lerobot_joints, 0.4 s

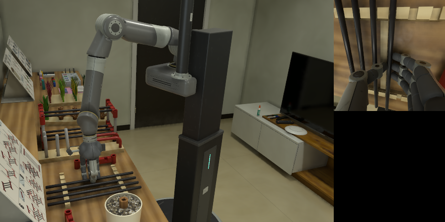R joints -73 71 4 98 32 12 62, 135 497 30, -15 8 -99, 89 -43 -17, 9, tips 0 -17 176, 30 15 178, 0 15 178, -30 15 178. Torso joints 948. Base. Camera -872 1225 846, 59 -72 -36, -75 -65 6
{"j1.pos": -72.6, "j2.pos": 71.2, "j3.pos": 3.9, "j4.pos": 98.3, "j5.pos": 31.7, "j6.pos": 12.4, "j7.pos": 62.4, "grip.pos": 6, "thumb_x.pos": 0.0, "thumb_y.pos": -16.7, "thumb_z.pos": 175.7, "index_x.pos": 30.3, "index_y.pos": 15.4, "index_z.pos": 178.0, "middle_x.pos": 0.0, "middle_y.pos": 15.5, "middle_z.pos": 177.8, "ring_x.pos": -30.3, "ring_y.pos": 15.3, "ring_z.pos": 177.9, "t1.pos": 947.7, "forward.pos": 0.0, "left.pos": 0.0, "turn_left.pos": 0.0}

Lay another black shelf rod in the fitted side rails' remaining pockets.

{"j1.pos": -72.9, "j2.pos": 68.2, "j3.pos": 3.5, "j4.pos": 100.6, "j5.pos": 31.6, "j6.pos": 13.3, "j7.pos": 62.5, "grip.pos": 0, "thumb_x.pos": 0.0, "thumb_y.pos": -6.4, "thumb_z.pos": 172.4, "index_x.pos": 30.3, "index_y.pos": 11.3, "index_z.pos": 176.6, "middle_x.pos": 0.0, "middle_y.pos": 10.6, "middle_z.pos": 175.8, "ring_x.pos": -30.3, "ring_y.pos": 10.4, "ring_z.pos": 176.4, "t1.pos": 947.9, "forward.pos": 0.0, "left.pos": 0.0, "turn_left.pos": 0.0}
